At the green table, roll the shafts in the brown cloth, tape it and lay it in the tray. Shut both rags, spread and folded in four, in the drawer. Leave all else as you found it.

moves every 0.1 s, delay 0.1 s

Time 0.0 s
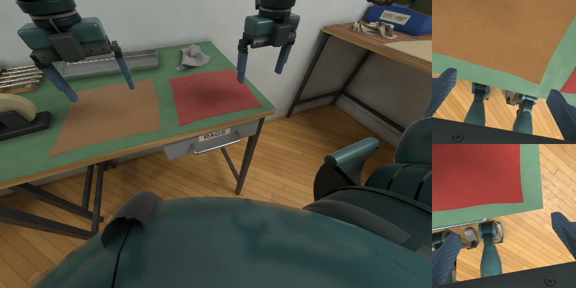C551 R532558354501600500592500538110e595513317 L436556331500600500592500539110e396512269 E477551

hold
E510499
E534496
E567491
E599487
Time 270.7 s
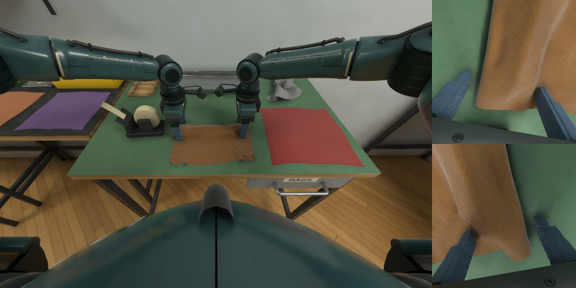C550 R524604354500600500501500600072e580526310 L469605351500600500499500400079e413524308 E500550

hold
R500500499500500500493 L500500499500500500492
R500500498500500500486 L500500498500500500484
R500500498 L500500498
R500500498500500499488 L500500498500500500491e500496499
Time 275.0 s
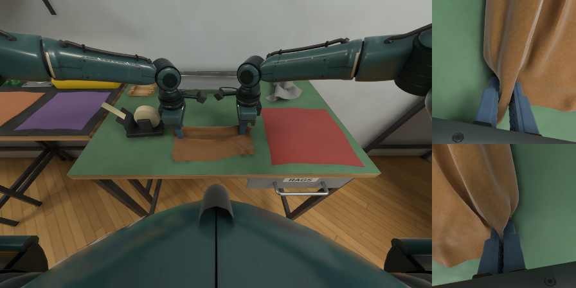C550 R524604350500600500501500600002e582525309 L469605346500600501499501400013e411523307 E500550

hold
hold
hold
hold
hold
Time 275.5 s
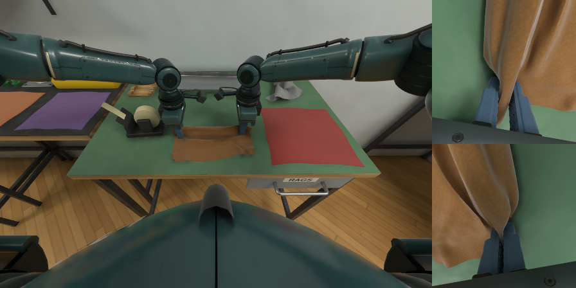C550 R524604350500600500501500600002e582525309 L469605346500600501499501400013e411523307 E500550

hold
hold
hold
hold
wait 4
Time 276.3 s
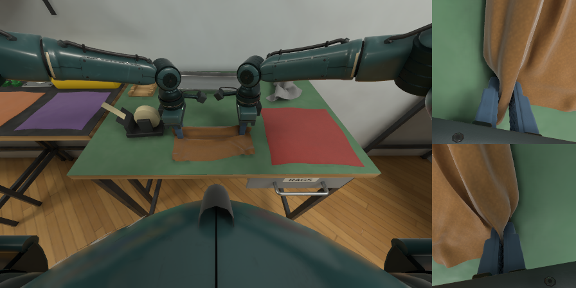C550 R524604350500600500501500600002e582525309 L469605346500600501499501400013e411523307 E500550

hold
hold
hold
hold
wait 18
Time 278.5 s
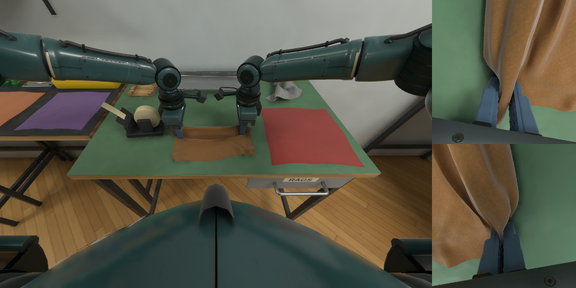C550 R524604350500600500501500600002e582525309 L469605346500600501499501400013e411523307 E500550

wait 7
L500500500500500500493
L500500500500500500493
L500500500500500500493
hold
hold
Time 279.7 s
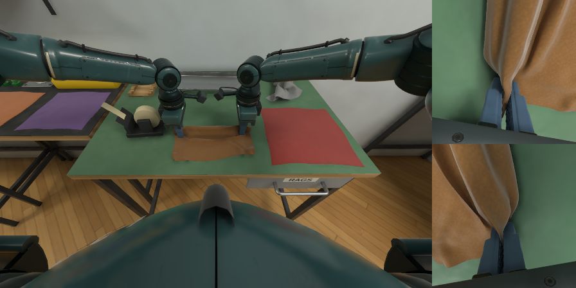C550 R524604350500600500501500600002e582525309 L469605346500600501499501400007e411523307 E500550

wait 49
R500499500 L500498500
R500496500 L500495500
R500494500 L500494500
R500494500 L500494500
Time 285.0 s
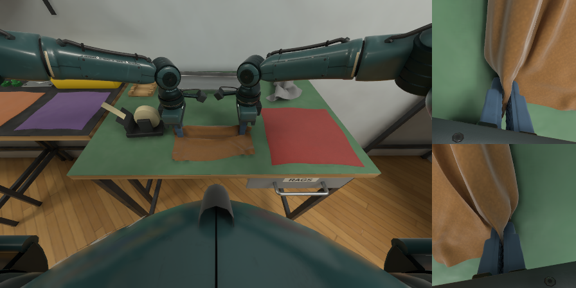C550 R524603350500600500501500600002e582525309 L469604346500600501499501400007e411522306 E500550

R500494500 L500495500
R500494500 L500494500
R500494500 L500494499
R500495500 L500494499
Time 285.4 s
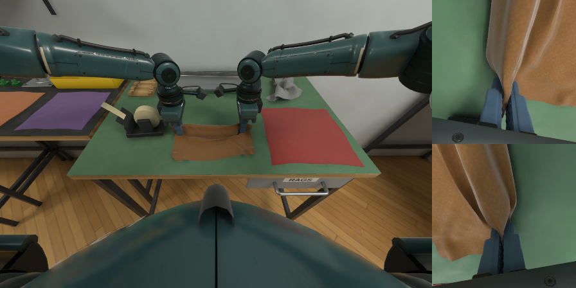C550 R524601350500600500501500600002e583524309 L469601346500600501499501400007e410521306 E500550

R500495500 L499494500
R500494500 L500494500
R500494500 L500495500
R500495500 L500495500
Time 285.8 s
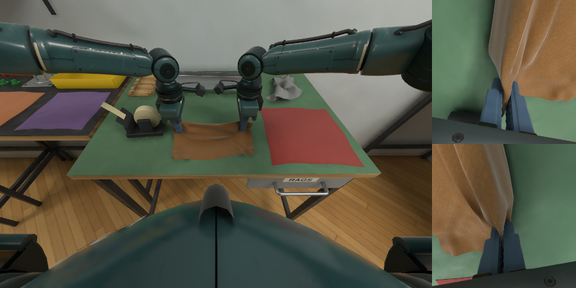C550 R524598350500600500501500600002e583523308 L469599346501600501499501400007e410520306 E500550

R500496500
hold
hold
hold
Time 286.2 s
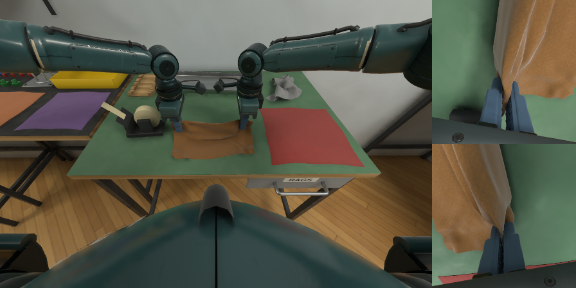C550 R524597350500600500501500600002e583523308 L469598346500600501499501400007e410520305 E500550

hold
hold
hold
R500498500 L500497499
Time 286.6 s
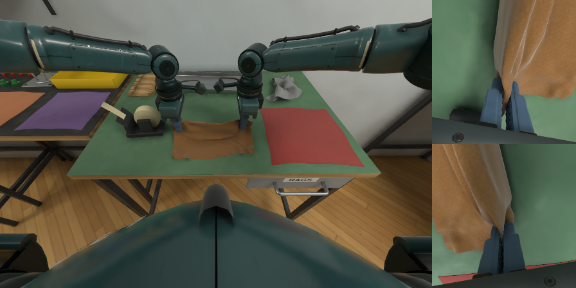C550 R524597350500600500501500600002e583523308 L469598346500600501499501400007e410520305 E500550

R500496500 L500495499
R500494500 L500494500
R501494500 L500494500
R501494500 L500494500e501494499
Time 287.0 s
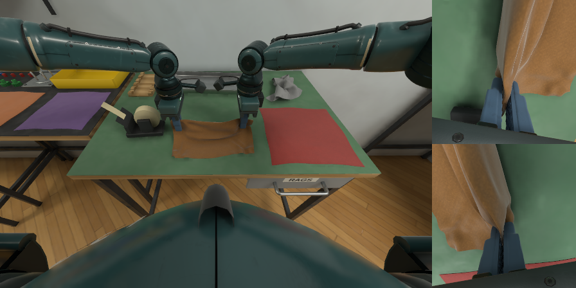C550 R524595350500600500501500600002e583522308 L469596346500600501499501400007e410519305 E500550

R500494500 L500494500
R500493500 L500495500
R500494500 L500495500
hold
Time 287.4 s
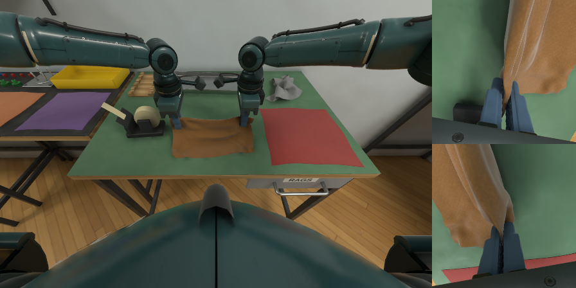C550 R524593350500600500501500600002e583521308 L469594346500600501499501400007e410518305 E500550

hold
hold
hold
hold
R500502500 L500502500
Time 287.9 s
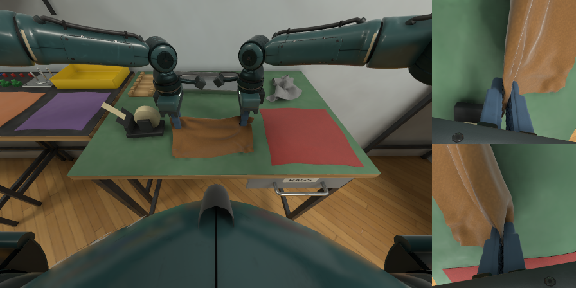C550 R524593350500600500501500600002e583521308 L469594346500600501499501400007e410518305 E500550

R500504500 L500505500
R500505500 L500506500
R500506500 L500506500
R500506499 L500506499
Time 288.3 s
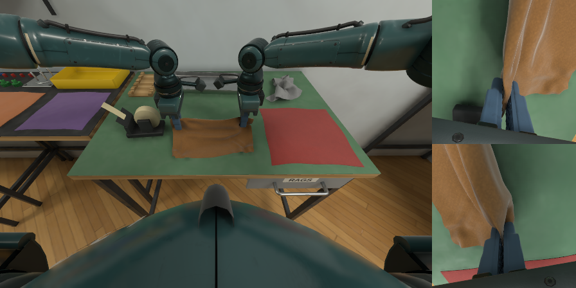C550 R524595350500600500501500600002e583522308 L469596346500600501499501400007e410519305 E500550

R500506499e499499500 L500506500
R500505500 L500506500
R500505500 L500506500
R500507500 L500506500
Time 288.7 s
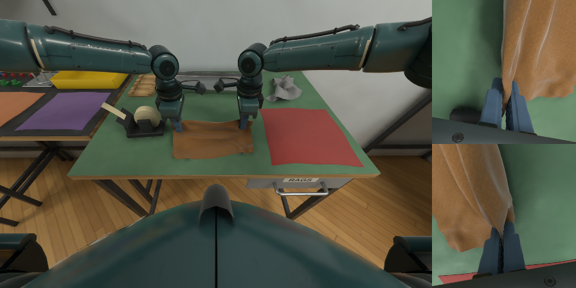C550 R524598350500600500501500600002e583522308 L469599346500600501499501400007e410520306 E500550

R500507500 L500506500
R500506500 L500506500
R500505500 L500506500
R500506500 L500506500
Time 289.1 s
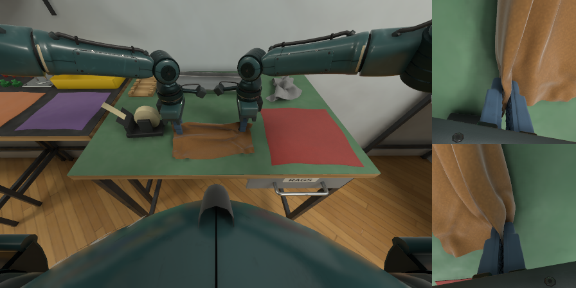C550 R524600350500600500501500600002e582524309 L469601346500600501499501400007e410521306 E500550

R500506500 L500506500
R500506500 L500506500
R500506500 L500505500
L499503500
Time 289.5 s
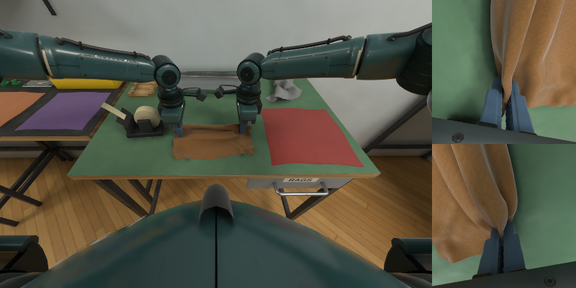C550 R524603350500600500501500600002e582525309 L469604346500600501499501400007e411523307 E500550

hold
hold
hold
hold
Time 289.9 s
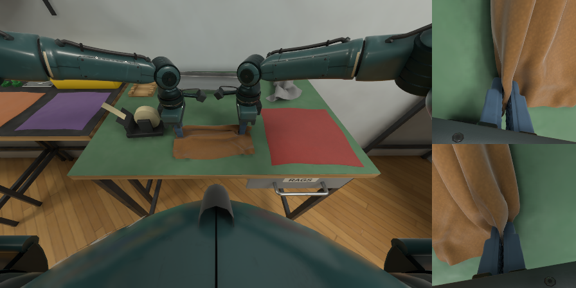C550 R524603350500600500501500600002e582525309 L469604346500600501499501400007e410523307 E500550

hold
R500501499500500500510
R500501499500500500509 L500500500500500500504
R500501498
R500501497500500500509 L500501499500500500510
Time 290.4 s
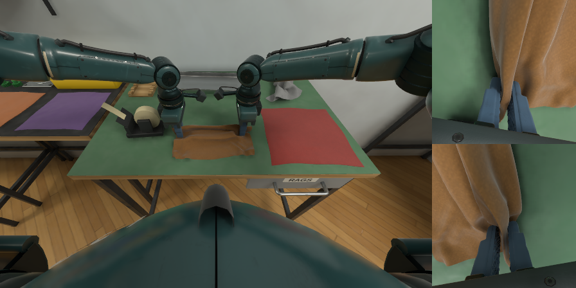C550 R524604349500600500501500600011e582525309 L469604346500600501499501400011e410523306 E500550

R500501497 L500500498
R500500497501501500518 L500500498499500501509
R500499497 L500498498
R500497497500500500506 L501496498500500500506
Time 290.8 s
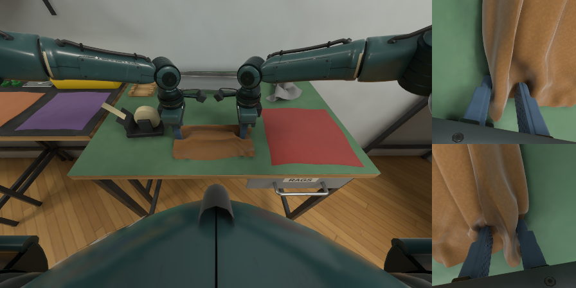C550 R524604348500600501502499600030e583525309 L469604345500600500499500400028e411523307 E500550

R501492498 L500491498e499492497
R501486499500500500507 L499488498500500500507
R501484499 L499486498
R500485498500500500505e500488497 L499486498500500500506
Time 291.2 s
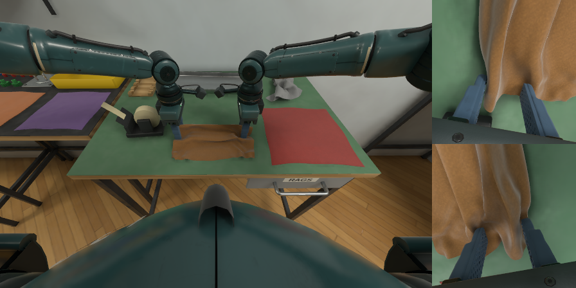C550 R524598347500600501502499600042e584523308 L469599345500600500499500400041e410519305 E500550

R500486498e501490497 L500486499
R500487499e500493498 L500487499
R501490500 L500491499
R500493500 L500494499
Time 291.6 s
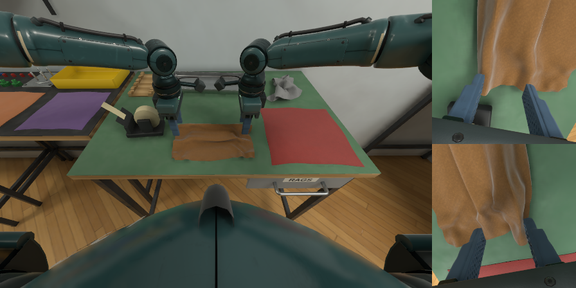C550 R524593347500600501502499600048e585519306 L469594344500600500499500400047e409517304 E500550

R500497500
R500499500500500500503 L500499500499500500503
hold
L500500500500500500500
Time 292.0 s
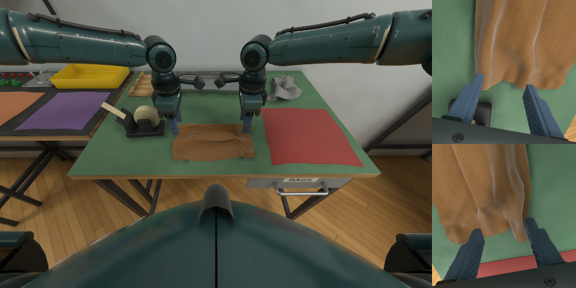C550 R524592347500600501502499600051e585519306 L469593344500600499499499400050e409517304 E500550

hold
hold
R501501500500500502500
R502502499500500504505
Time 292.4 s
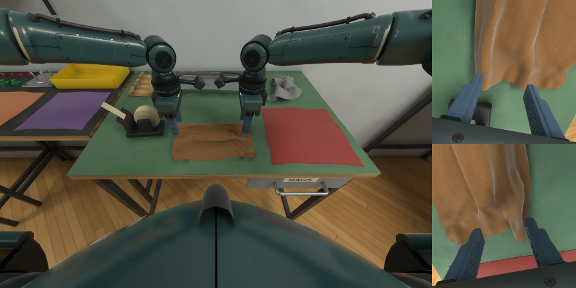C550 R524592347499600501502499600051e585519306 L469593344500600500499500400050e409517304 E500550

R503504499500500508500
R504505498499499511504
R505505498499499513500
R505505498500500514505
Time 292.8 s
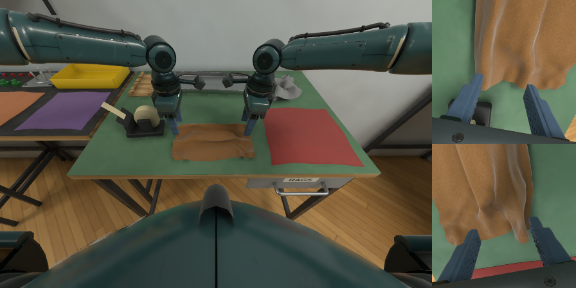C550 R526594346484599500501500600060e594523303 L469593344500600500499500400050e409517304 E500550

R505505497500500514500
R505505498500500514504
R505505498500500513500
R505504498499500512500e518511488
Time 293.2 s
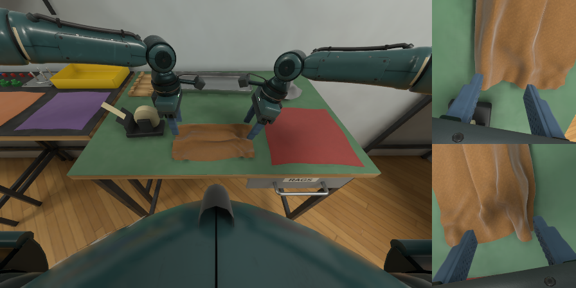C550 R528596345464593501501500600069e604530298 L469593344500600500499500400050e409517304 E500550

R504503498499500510500
R502502499500500506500
R501501500500500503500
R500500500
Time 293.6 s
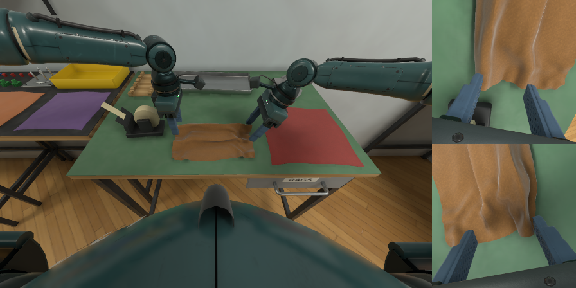C550 R529597345455589500501500600069e608533295 L469593344500600500499500400050e409517304 E500550

hold
hold
R498499500500500498500 L501500500
R496497499500500495497 L502500499
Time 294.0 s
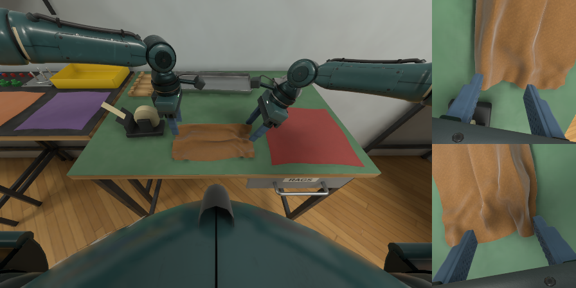C550 R529597345456590500501501600069e608533295 L469593344500600500499500400050e409517304 E500550

R492495498500500492500 L504499498
R489493497501500489493 L506499498
R488492497501500487500 L507498498
R487492497500500486497 L507499497
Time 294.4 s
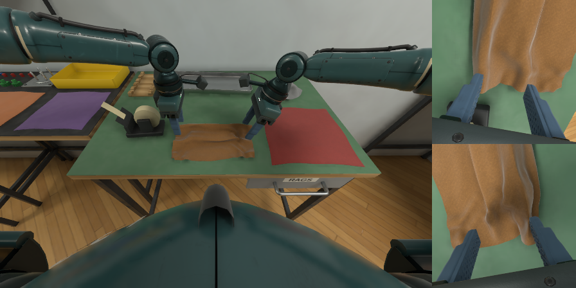C550 R525594343470595501501500600061e601527300 L471592343500600500499500400050e410516304 E500550

R486493497500500486500 L507499497
R485495496500500487496 L508499497
R482497495500500489500e469485511 L511501495
R480499495500500491497e469488510 L514502493
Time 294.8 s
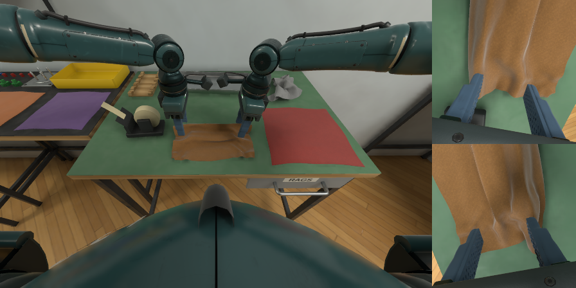C550 R518592342488599500501500600054e588520306 L475592342500600500499500400050e413516305 E500550

R479500495500500492500e470492509 L515503492
R481502495500500493500e472495508 L514503493
R486502496500499495500 L511503494
R491502497500500497500 L507501496
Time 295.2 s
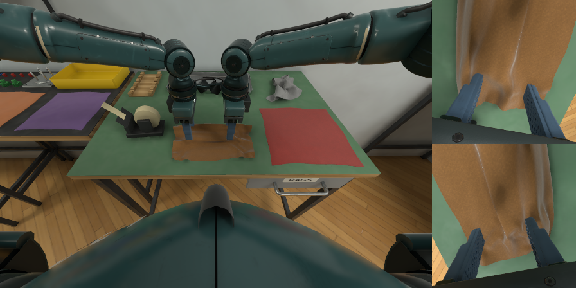C550 R510592340499600500501500600051e576518309 L481594338500600500499500400050e417516307 E500550

R495501498500500498500
L501500500
hold
hold
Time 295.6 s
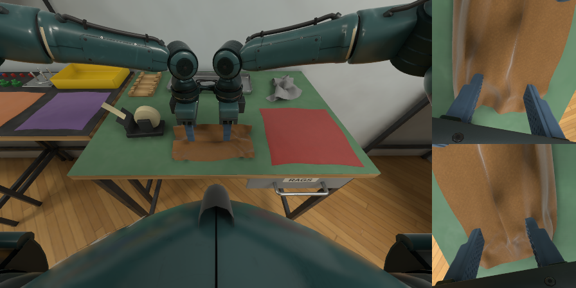C550 R509593339501600500501500600051e574518309 L482594338500600500499500400050e417516307 E500550

R500501499500500501496 L500501499501500500496
R500502497501500501487 L500502497501500500488
R501503494 L500503494501500500500
R501504492502500500491 L499504491502500500491
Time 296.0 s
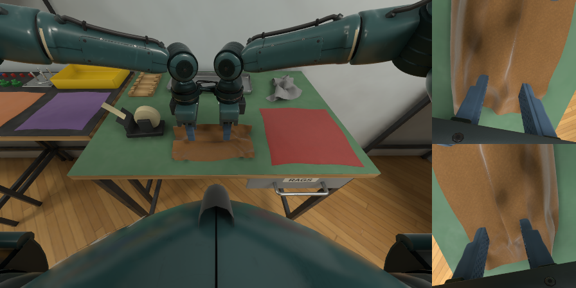C550 R509593338500600501501499600038e575518309 L482594337500600501499501400038e416516307 E500550

R500505490 L499505490502500500500e498495497
R500504490502500500490 L500505490502500500491
R500505491502500500500 L501505490502500500500
R500506492502500500495 L500506491502500500495
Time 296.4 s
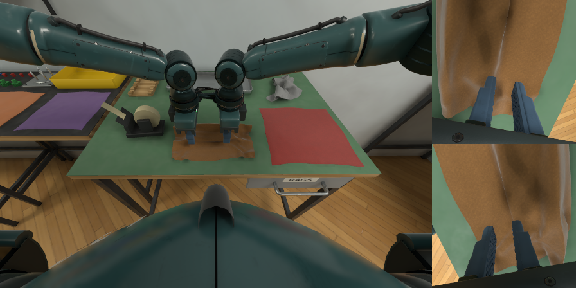C550 R509595334500600504501496600020e576517309 L482596332500600504499504400021e416514306 E500550

R500510493 L499509493502500500500
R500512495501500500500 L500512495
R500514497501500500500 L500515498501500500500
R500515500502500500500e497503502 L500515500501500500500
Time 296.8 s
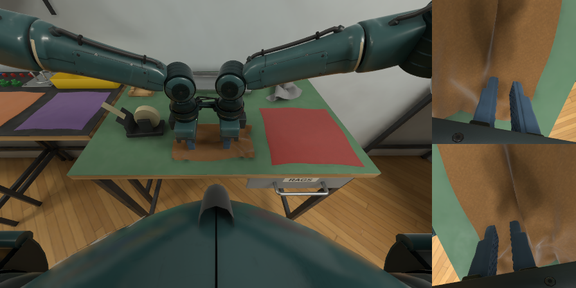C550 R509600332500600506501494600016e576519309 L481601330500600507499507400016e416516307 E500550

R500512500e498501501 L500512501501500500500
R500507500500500500497 L500507501501500500497
R500503500500500500497 L500503500500500500497
hold
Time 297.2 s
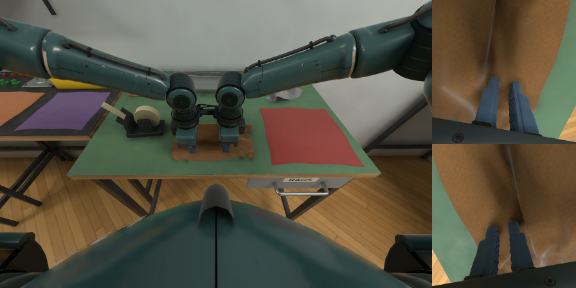C550 R509604332500600507501493600013e575519310 L481605330500600507499507400013e416518307 E500550

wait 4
R500501500 L500501500
R500502500 L500502500
R500502500 L500502500
R500502500 L500503500
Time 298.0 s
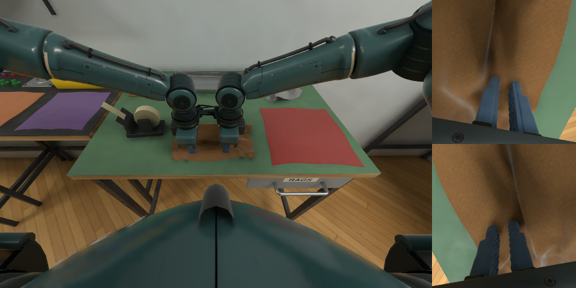C549 R509604332500600507501493600013e575520310 L481605330500600507499507400013e416518308 E500550

L500502500
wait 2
R500502500500500500507 L500502499500500500507
R500501498 L500502498
R500501497500500500514 L500502496500500500513
R500501496 L500502496
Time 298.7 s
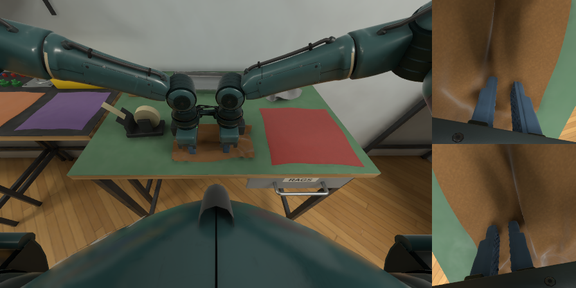C549 R509604331500600507501493600013e575520310 L482605330500600507499507400024e416518307 E500550

R500502496500500500520 L499502496500500500507
R500502497 L499502496
R500502496500501500518 L499502496500500500506
R501502496 L500502496
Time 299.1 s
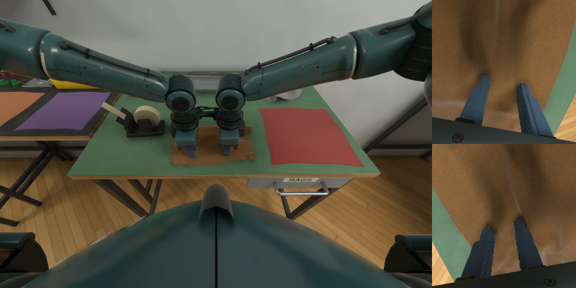C549 R509604330499600507501493600034e576519310 L481605328500600507499507400037e416517307 E500550

R501502496500500500507 L500502496500500500507
R500502496 L500502496
R500502496500500500506 L499502496500500501506
R500501497 L499502496
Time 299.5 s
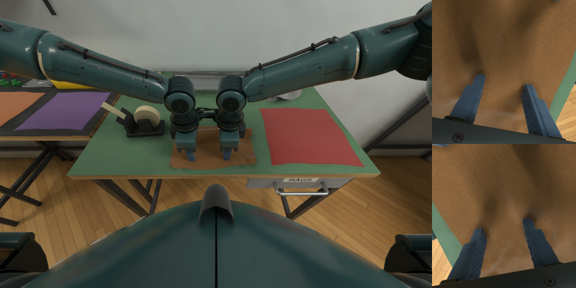C549 R509604328499600507501493600049e576519309 L482605327500600507499507400050e415517307 E500550

R501502497500500500507 L500502496500500500506
R500502496 L500502496
R500502497 L499502497
hold
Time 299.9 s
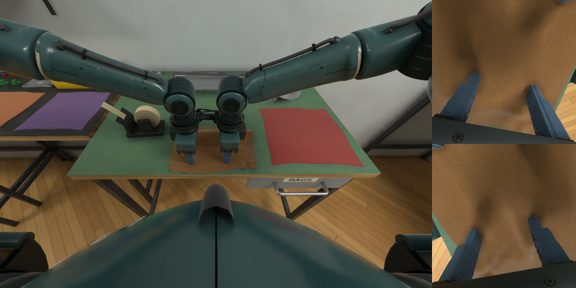C549 R509604327499600507501493600058e576519309 L482605325500600507499507400057e415517307 E500550

hold
R501497500 L500498500
R501492501500500500505 L499492501500500500506
R502484505 L498484505
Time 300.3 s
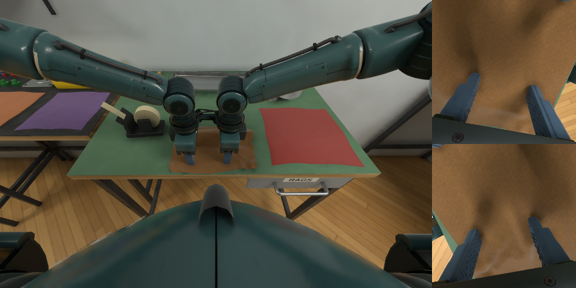C550 R509602327499600507501493600062e577518309 L481603325500600507499507400061e415516306 E500550

R504480510499500500511 L496479510499500500512
R507481517498500499500 L494481516498500500500
R510485521497500499510 L492485520497500500510
R512487522497500500500 L490487521497500500500
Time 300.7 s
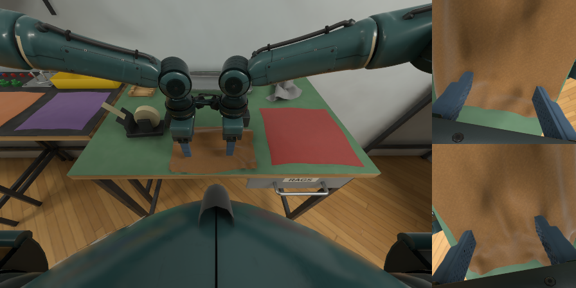C550 R512594333500600504501496600081e579517308 L479595331500600504499504400082e412515305 E500550

R511488521497500500504e503499499 L491488520497500500503e500498499
R508491516e500497499 L494491515497500500500
R505495510499500499500 L496495510
R502498505499500500500 L498498505
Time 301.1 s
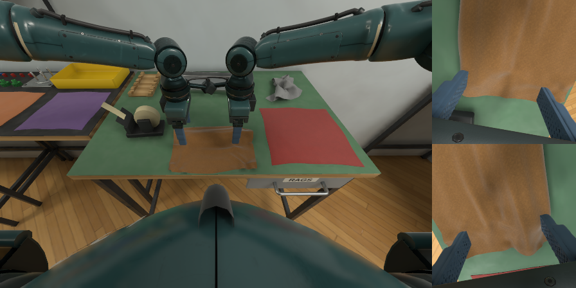C550 R516591340500600501501499600085e580516307 L476591338500600500499500400085e412514305 E500550

R500499501
hold
hold
R502500502 L498500501
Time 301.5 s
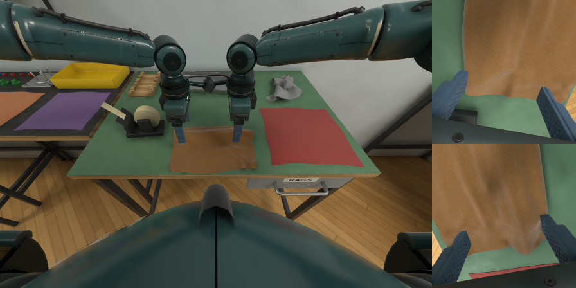C550 R516590340500600500501500600085e580516307 L476591338500600500499500400085e412515305 E500550

R504501504500500500503 L496500502500500501503
R508501506 L492501505
R511501507500500499504 L489501506
R513501508 L487501507
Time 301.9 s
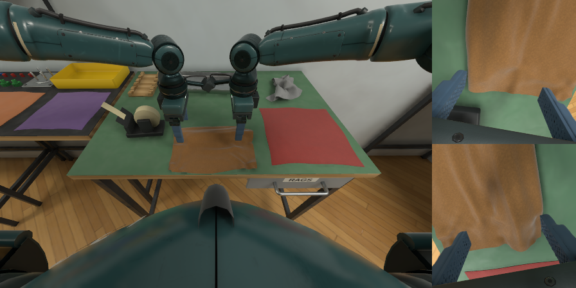C550 R519590343500600500501500600089e582517307 L473591340499600500499500400088e410515304 E500550

R512501508 L487500507
R509501506 L491501505
R506500504 L494501503500500500503
hold
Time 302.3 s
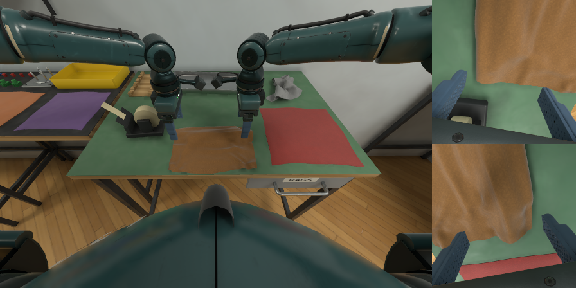C550 R523591345501600500501500600089e584518306 L468592342499600500499500400091e408516303 E500550

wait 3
R500500500
hold
hold
L500502500500500500503
L500505499500500500514
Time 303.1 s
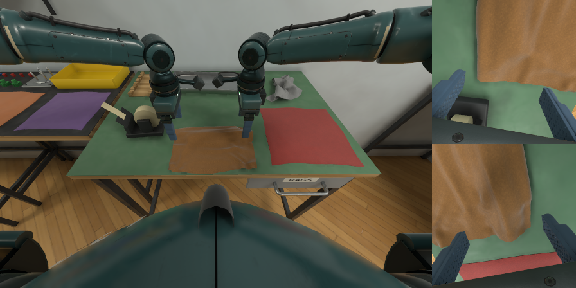C550 R523591345501600500501500600089e584518306 L468592342499600500499500400094e408516303 E500550

L500510498
L500514497501500499503
L500516497
L500516498e501504502
